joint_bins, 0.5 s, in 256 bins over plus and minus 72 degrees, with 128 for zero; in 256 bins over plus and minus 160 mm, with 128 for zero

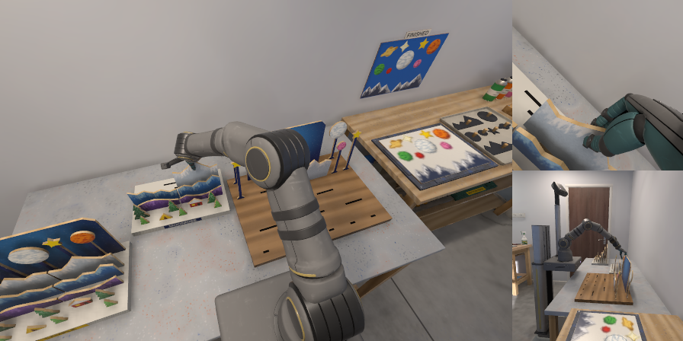R joints -1 43 27 85 -64 33 68, 605 174 153, 1 0 -100, 100 -4 1, 2, tips 13 32 105, 18 46 106, 3 46 106. Torso joints 591. Base. Head -18 49. Camera 14 135 760, 62 -20 -75, -31 -95 0

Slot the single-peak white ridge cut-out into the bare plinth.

121 127 119 133 114 121 144 0 128 128 128 128 128 128 128 128 128 128 128 128 128 128 128
